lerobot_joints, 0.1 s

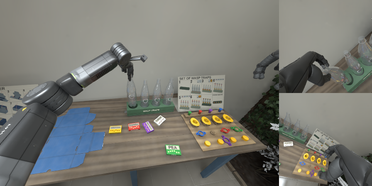R joints 126 79 -79 102 89 -101 26, 378 -441 481, 0 0 -100, 100 -8 0, 52, tips 15 13 124, 24 80 125, 7 80 125, -10 40 66, -21 39 59. L joints 92 16 -71 69 51 -78 48, 655 59 348, 14 -1 -99, -99 4 -14, 22, tips 15 -27 124, 24 -63 125, 6 -64 126, -10 -43 56, -22 -42 51. Torso joints 357. Base. Head 0 36. Camera 83 -2 644, 80 0 -59, 0 -100 0
{"right_j1.pos": 126.3, "right_j2.pos": 79.3, "right_j3.pos": -79.4, "right_j4.pos": 101.8, "right_j5.pos": 89.0, "right_j6.pos": -100.6, "right_j7.pos": 26.1, "right_grip.pos": 54, "right_thumb_x.pos": 15.4, "right_thumb_y.pos": 13.3, "right_thumb_z.pos": 124.3, "right_index_x.pos": 24.2, "right_index_y.pos": 80.2, "right_index_z.pos": 125.2, "right_middle_x.pos": 6.7, "right_middle_y.pos": 80.1, "right_middle_z.pos": 125.2, "right_ring_x.pos": -9.8, "right_ring_y.pos": 40.4, "right_ring_z.pos": 66.1, "right_little_x.pos": -21.0, "right_little_y.pos": 39.4, "right_little_z.pos": 59.3, "left_j1.pos": 92.2, "left_j2.pos": 16.2, "left_j3.pos": -71.3, "left_j4.pos": 68.8, "left_j5.pos": 51.2, "left_j6.pos": -77.8, "left_j7.pos": 47.6, "left_grip.pos": 23, "left_thumb_x.pos": 15.2, "left_thumb_y.pos": -26.7, "left_thumb_z.pos": 124.0, "left_index_x.pos": 24.3, "left_index_y.pos": -63.2, "left_index_z.pos": 125.1, "left_middle_x.pos": 6.2, "left_middle_y.pos": -64.2, "left_middle_z.pos": 125.5, "left_ring_x.pos": -9.9, "left_ring_y.pos": -43.2, "left_ring_z.pos": 56.1, "left_little_x.pos": -21.7, "left_little_y.pos": -41.8, "left_little_z.pos": 51.0, "t1.pos": 356.5, "forward.pos": 0.0, "left.pos": 0.0, "turn_left.pos": 0.0, "pan.pos": 0.1, "tilt.pos": 35.9}

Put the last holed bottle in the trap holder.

{"right_j1.pos": 126.3, "right_j2.pos": 79.3, "right_j3.pos": -79.4, "right_j4.pos": 101.8, "right_j5.pos": 89.0, "right_j6.pos": -100.6, "right_j7.pos": 26.1, "right_grip.pos": 54, "right_thumb_x.pos": 15.5, "right_thumb_y.pos": 13.4, "right_thumb_z.pos": 124.3, "right_index_x.pos": 24.2, "right_index_y.pos": 80.3, "right_index_z.pos": 125.2, "right_middle_x.pos": 6.7, "right_middle_y.pos": 80.1, "right_middle_z.pos": 125.2, "right_ring_x.pos": -9.8, "right_ring_y.pos": 40.4, "right_ring_z.pos": 66.3, "right_little_x.pos": -21.4, "right_little_y.pos": 39.4, "right_little_z.pos": 58.6, "left_j1.pos": 91.8, "left_j2.pos": 15.6, "left_j3.pos": -72.1, "left_j4.pos": 69.5, "left_j5.pos": 48.9, "left_j6.pos": -79.1, "left_j7.pos": 51.6, "left_grip.pos": 7, "left_thumb_x.pos": 15.3, "left_thumb_y.pos": -35.1, "left_thumb_z.pos": 122.0, "left_index_x.pos": 23.6, "left_index_y.pos": -59.3, "left_index_z.pos": 124.0, "left_middle_x.pos": 6.1, "left_middle_y.pos": -59.1, "left_middle_z.pos": 123.6, "left_ring_x.pos": -10.2, "left_ring_y.pos": -42.7, "left_ring_z.pos": 55.6, "left_little_x.pos": -21.0, "left_little_y.pos": -40.9, "left_little_z.pos": 51.7, "t1.pos": 356.5, "forward.pos": 0.0, "left.pos": 0.0, "turn_left.pos": 0.0, "pan.pos": 0.2, "tilt.pos": 36.0}
